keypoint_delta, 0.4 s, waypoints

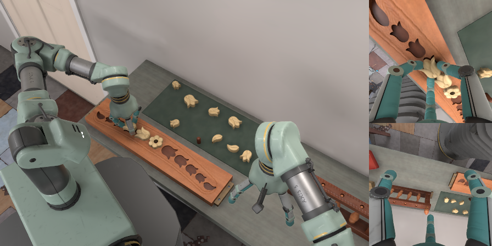R 136 882 410, 0 100 0, -58 0 82, 142, tips 0 -82 147, 71 41 147, -71 41 147. L -268 1085 783, 0 100 0, 63 1 77, 34, tips 0 24 147, 21 -13 147, -23 -13 147. Base. Camera 1134, -6 81 58, 100 7 0

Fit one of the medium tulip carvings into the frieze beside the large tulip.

R500500500500500500500500500 L500510501491501488511501510t500497499i497503499m504502499 B500500500
